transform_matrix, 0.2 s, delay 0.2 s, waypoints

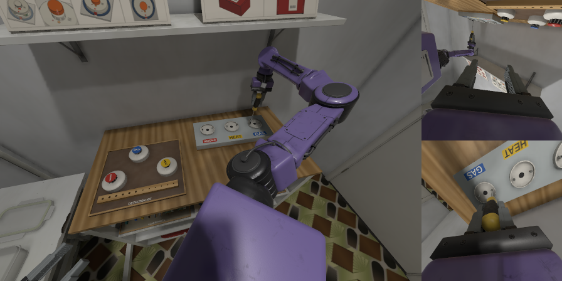R 168 -758 215, 0 0 -100, 92 39 0, 30. L 396 81 194, 0 -100 -6, 100 0 -1, 60. Base. Head -62 49. Camera 86 -70 647, 30 -58 -76, -89 -46 0
right matrix: -0.387 0.922 0.001 0.168 0.922 0.387 -0.002 -0.758 -0.003 0.000 -1.000 0.215; gripper: 0.030
left matrix: -0.006 1.000 0.003 0.396 0.057 0.004 -0.998 0.081 -0.998 -0.006 -0.057 0.194; gripper: 0.060
base: 0.000 0.000 0.000
head: -1.091 0.856

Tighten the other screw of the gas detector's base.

right matrix: -0.988 0.156 0.005 0.166 0.156 0.988 0.002 -0.760 -0.004 0.003 -1.000 0.215; gripper: 0.020
left matrix: -0.005 1.000 -0.003 0.396 0.065 -0.002 -0.998 0.081 -0.998 -0.005 -0.065 0.194
